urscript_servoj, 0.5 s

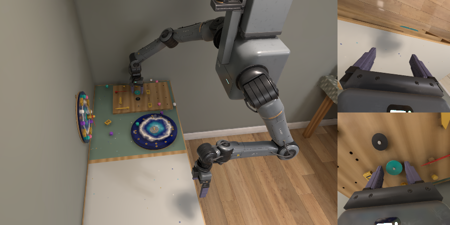R joints 60 42 -107 38 -48 13 -160, 489 -525 34, 0 0 -100, 96 -26 0, 58. L joints -37 10 6 134 11 -93 -6, 246 348 171, 9 18 -98, -7 98 18, 94. Torso joints 777. Base. Camera 499 887 1233, -12 -69 -71, -99 15 3
servoj([1.0443, 0.7322, -1.8690, 0.6583, -0.8398, 0.2259, -2.8001]) # right
rq_move(96) # right
servoj([-0.6397, 0.1726, 0.0988, 2.3422, 0.1970, -1.6232, -0.0976]) # left
rq_move(0) # left
set_torso([0.777])
set_base([0.000, 0.000, 0.0000])

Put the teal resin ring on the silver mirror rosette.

servoj([1.0455, 0.7198, -1.8750, 0.6396, -0.8454, 0.2322, -2.8018]) # right
rq_move(205) # right
